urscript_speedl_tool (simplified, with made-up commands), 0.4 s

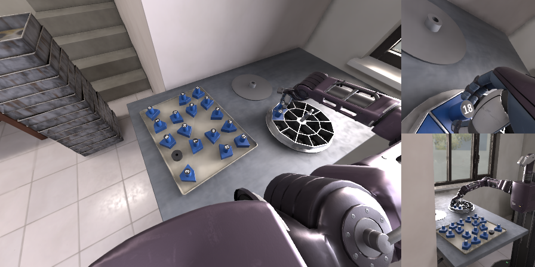R 381 452 444, 2 100 -3, 37 2 93, 30, tips 13 18 104, 20 60 105, 5 61 105, -8 34 55, -18 32 48. Base. Head -20 57. Camera 510, 0 84 54, 100 0 0

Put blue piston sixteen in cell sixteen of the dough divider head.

speedl(in_tool([0.095, -0.073, -0.099, -0.01, 0.01, -0.42]), a=5)
rq_move(160)
set_thumb([0.000, 0.000, 0.000])
set_index([0.000, 0.000, 0.000])
set_middle([0.000, 0.000, 0.000])
set_ring([0.000, 0.000, 0.000])
set_little([-0.002, 0.000, 0.003])
set_base([0.000, 0.000, 0.000])
set_head([0.00, 0.00])
